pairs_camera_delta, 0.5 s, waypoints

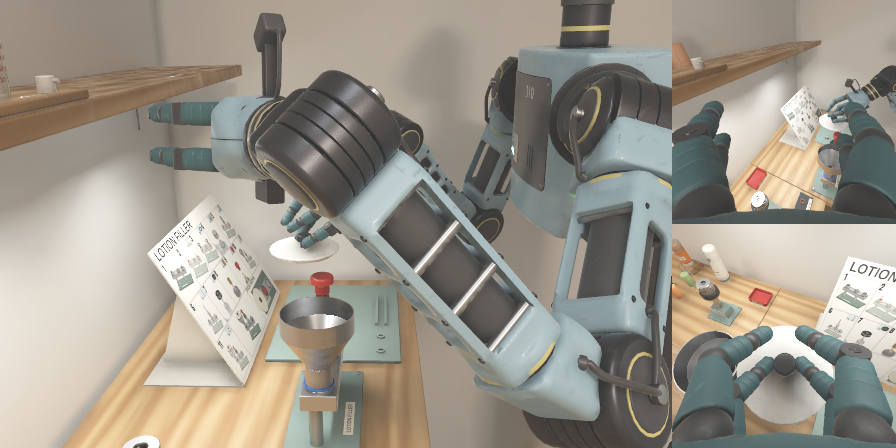R -60 8 974, -72 69 -5, -33 -28 90, 20, tips 19 -18 131, 19 18 131, -19 19 132, -19 -17 132. L -96 -83 564, -42 -16 89, 91 -6 41, 112, tips 19 66 131, 19 -66 131, -19 -66 131, -19 66 131. Base. Camera 619, -3 -95 -30

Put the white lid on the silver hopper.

R: position x=+21 y=+27 z=-116 rotation rx=-0.7 ry=-12.6 rz=-4.2 grip=+1 thumb thumb_x=+0 thumb_y=-1 thumb_z=+0 index index_x=+0 index_y=+1 index_z=+0 middle middle_x=+0 middle_y=-5 middle_z=-1 ring ring_x=+0 ring_y=+5 ring_z=-1 | L: position x=+0 y=+0 z=+0 rotation rx=+0.0 ry=+0.0 rz=+0.1 | base forward=+0 left=+0 turn_left=+0.0
